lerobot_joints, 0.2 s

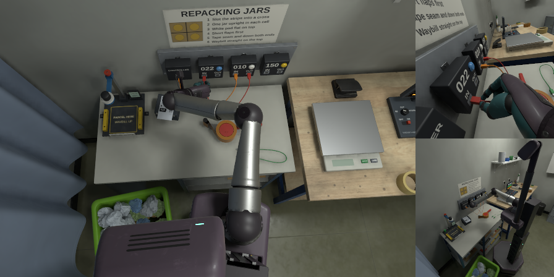R joints -4 86 64 74 51 -98 6, 667 230 224, 76 4 -65, 6 -100 1, 0, tips 13 40 123, 16 56 126, 6 45 63, -10 43 55, -22 42 51. Torso joints 866. Base. Camera 19 107 1353, 31 5 -95, 16 -99 0
{"j1.pos": -4.2, "j2.pos": 85.9, "j3.pos": 63.7, "j4.pos": 73.5, "j5.pos": 51.1, "j6.pos": -97.6, "j7.pos": 6.2, "grip.pos": 0, "thumb_x.pos": 12.8, "thumb_y.pos": 40.5, "thumb_z.pos": 123.1, "index_x.pos": 15.9, "index_y.pos": 56.4, "index_z.pos": 126.1, "middle_x.pos": 6.3, "middle_y.pos": 45.1, "middle_z.pos": 62.6, "ring_x.pos": -9.7, "ring_y.pos": 43.4, "ring_z.pos": 55.3, "little_x.pos": -22.0, "little_y.pos": 42.1, "little_z.pos": 50.8, "t1.pos": 866.1, "forward.pos": 0.0, "left.pos": 0.0, "turn_left.pos": 0.0}

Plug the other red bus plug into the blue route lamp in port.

{"j1.pos": -5.7, "j2.pos": 86.4, "j3.pos": 63.6, "j4.pos": 70.3, "j5.pos": 50.4, "j6.pos": -95.9, "j7.pos": 5.0, "grip.pos": 0, "thumb_x.pos": 18.3, "thumb_y.pos": 67.5, "thumb_z.pos": 109.8, "index_x.pos": 22.1, "index_y.pos": 23.8, "index_z.pos": 108.7, "middle_x.pos": 6.3, "middle_y.pos": 45.1, "middle_z.pos": 62.8, "ring_x.pos": -9.9, "ring_y.pos": 43.0, "ring_z.pos": 55.4, "little_x.pos": -21.7, "little_y.pos": 41.9, "little_z.pos": 51.1, "t1.pos": 866.0, "forward.pos": 0.0, "left.pos": 0.0, "turn_left.pos": 0.0}
